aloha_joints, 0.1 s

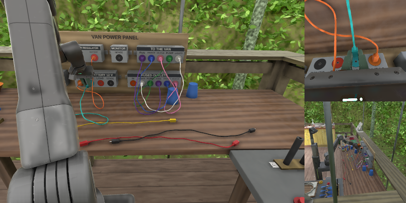R joints -21 46 70 -16 40 33, 729 148 109, 45 -2 -89, 3 100 0, 13. Torso joints 380. Base. Camera -136 -151 443, 89 -7 -46, -7 -100 2
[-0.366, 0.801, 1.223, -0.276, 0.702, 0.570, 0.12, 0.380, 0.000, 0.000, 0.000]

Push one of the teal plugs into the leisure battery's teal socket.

[-0.363, 0.814, 1.204, -0.278, 0.700, 0.568, 0.00, 0.380, 0.000, 0.000, 0.000]
